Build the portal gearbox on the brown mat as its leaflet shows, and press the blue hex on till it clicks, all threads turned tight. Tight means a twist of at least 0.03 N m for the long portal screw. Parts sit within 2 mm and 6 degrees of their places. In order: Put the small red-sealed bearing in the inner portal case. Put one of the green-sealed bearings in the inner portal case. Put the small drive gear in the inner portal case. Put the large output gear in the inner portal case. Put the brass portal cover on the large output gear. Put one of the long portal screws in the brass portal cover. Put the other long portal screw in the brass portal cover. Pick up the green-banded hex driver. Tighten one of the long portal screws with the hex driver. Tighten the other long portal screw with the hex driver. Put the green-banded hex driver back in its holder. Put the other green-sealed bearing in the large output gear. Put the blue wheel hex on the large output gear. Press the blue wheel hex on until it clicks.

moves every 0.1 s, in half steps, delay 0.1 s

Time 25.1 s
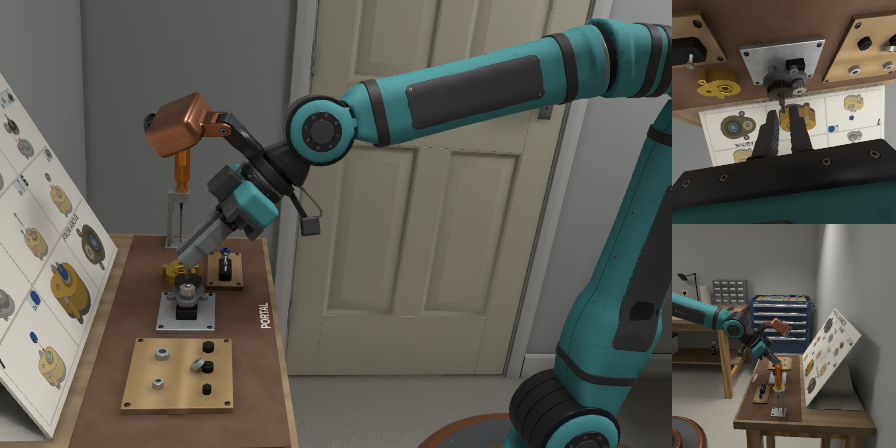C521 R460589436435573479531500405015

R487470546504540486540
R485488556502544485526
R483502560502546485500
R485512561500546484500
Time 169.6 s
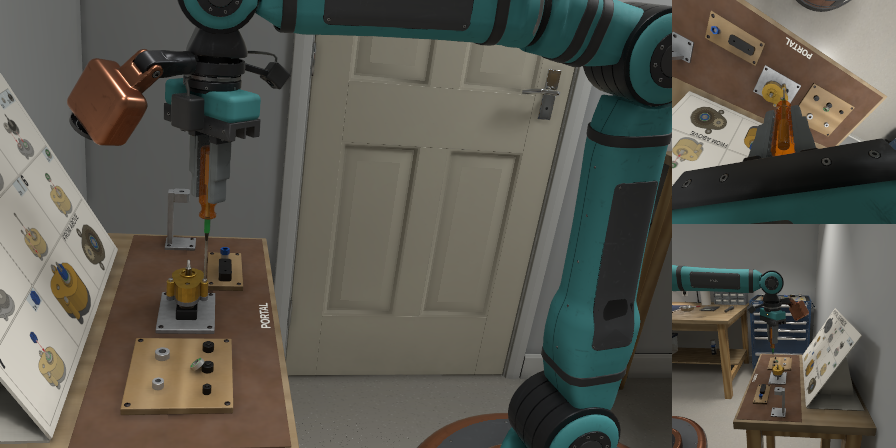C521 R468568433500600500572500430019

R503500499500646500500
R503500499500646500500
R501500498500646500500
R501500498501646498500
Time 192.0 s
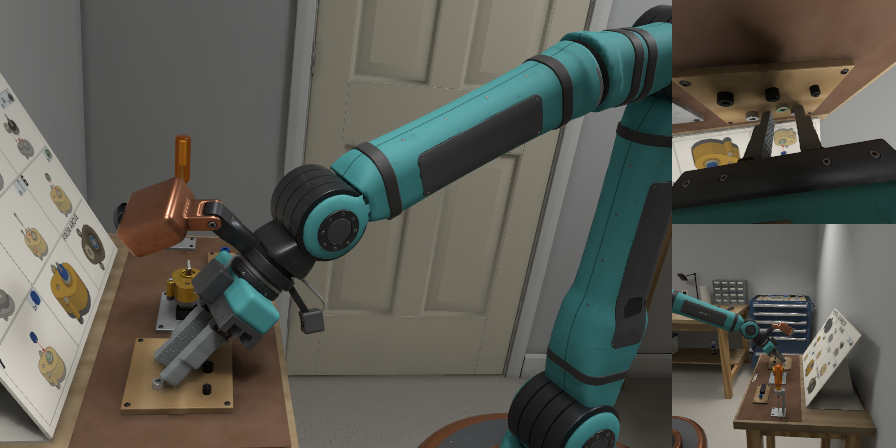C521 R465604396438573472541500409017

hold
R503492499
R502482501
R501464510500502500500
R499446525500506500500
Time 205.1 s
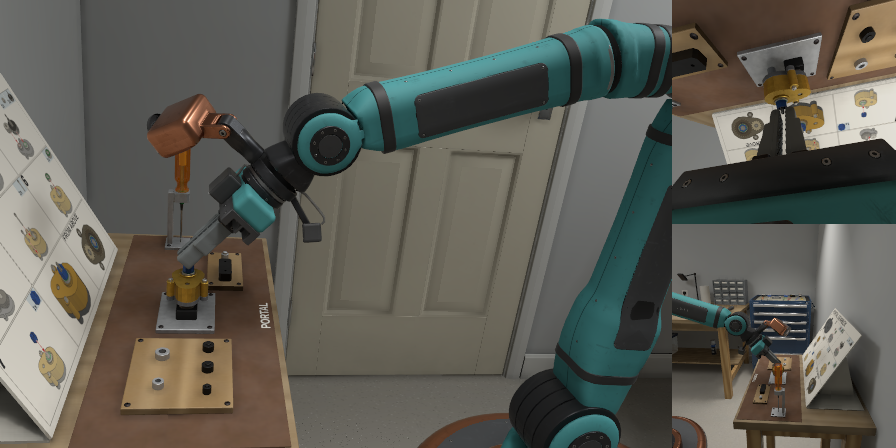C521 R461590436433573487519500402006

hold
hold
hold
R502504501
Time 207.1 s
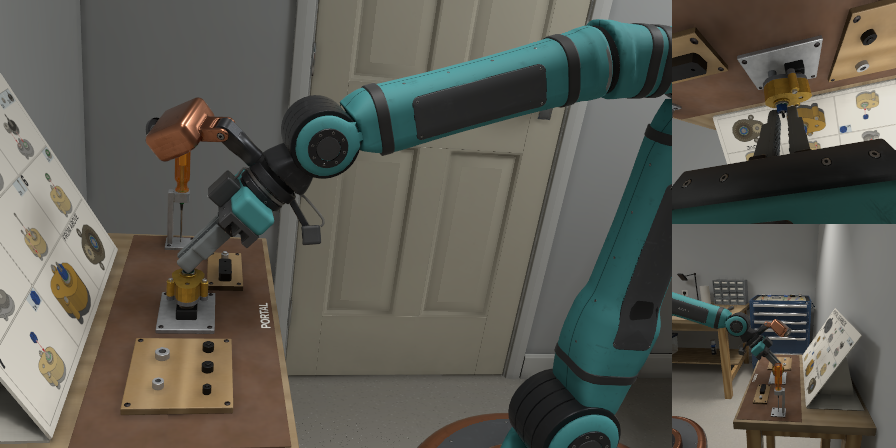C521 R461591436434574488518500402011

hold
hold
R502494501
R503484499
R509468501
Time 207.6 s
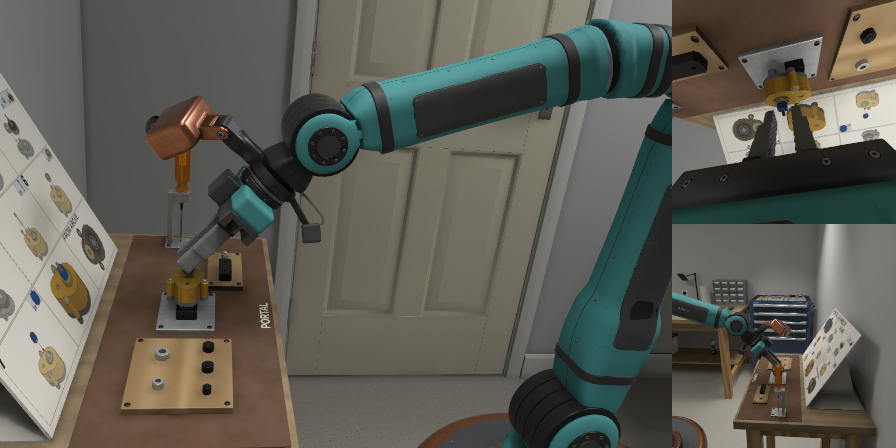C521 R461591436434574488519500402020

R521450501501500503500
R543436502500500504540
R568430503499500506500
R581438504499500506500
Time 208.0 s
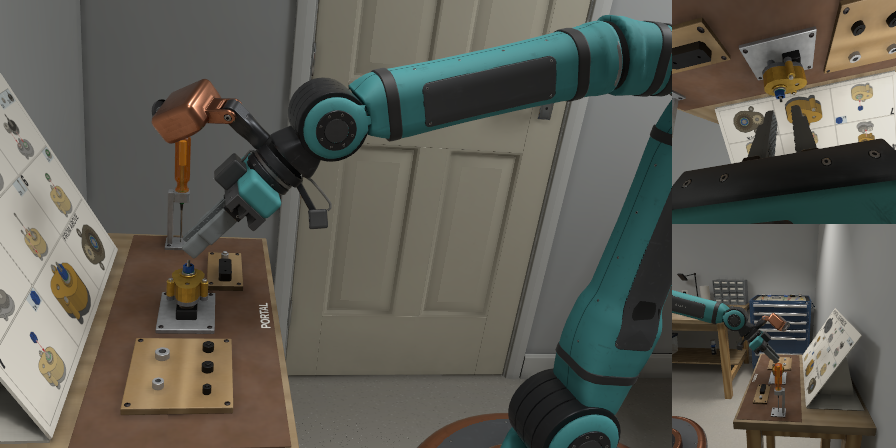C521 R463584436433573488518500402024

R577452504499498506500
R561470503
R541484501
R525492501499500502500
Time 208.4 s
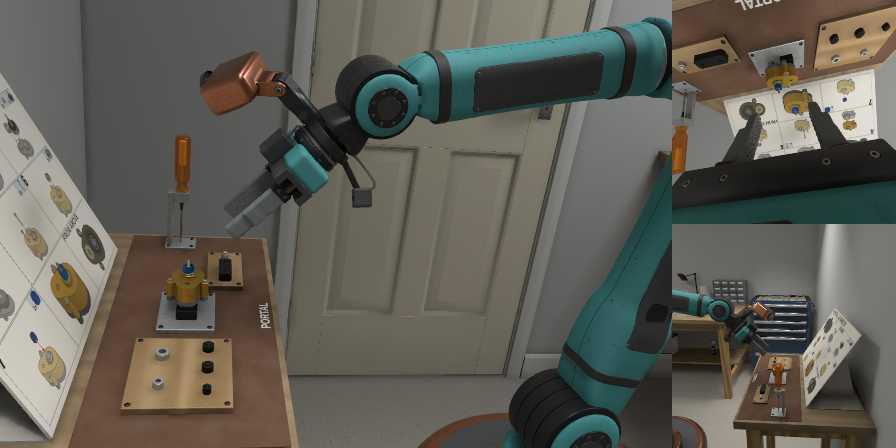C521 R475576437431571487519500402060

hold
hold
hold
hold
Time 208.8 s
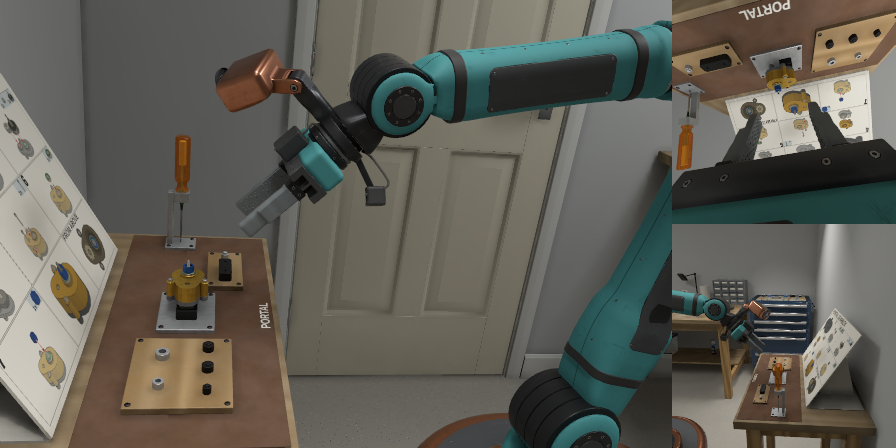C521 R478575437430570486519500402060

R502498501
hold
hold
hold
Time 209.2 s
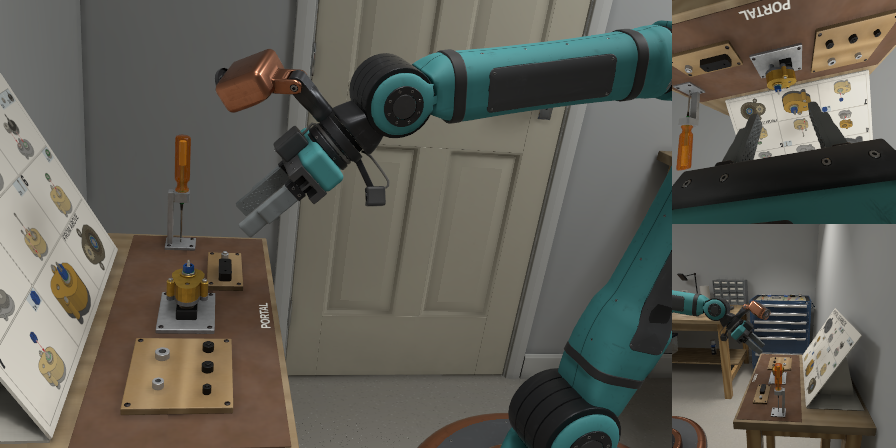C521 R478575437430570486519500402060

hold
hold
hold
hold
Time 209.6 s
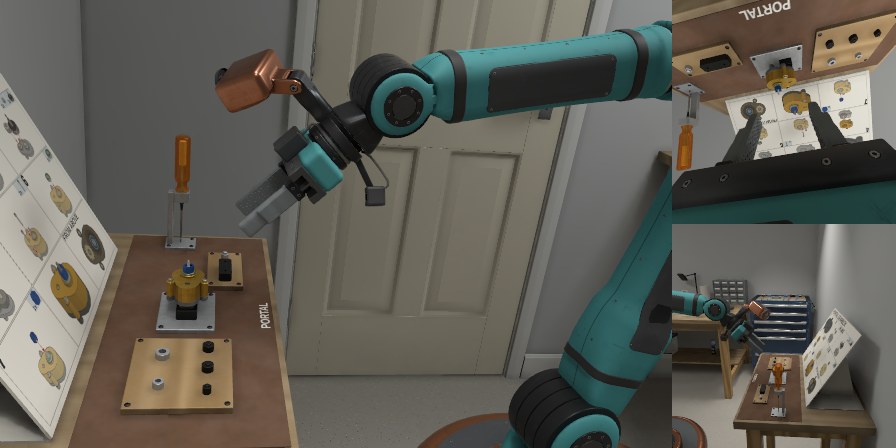C521 R478575437430570486519500402060

done
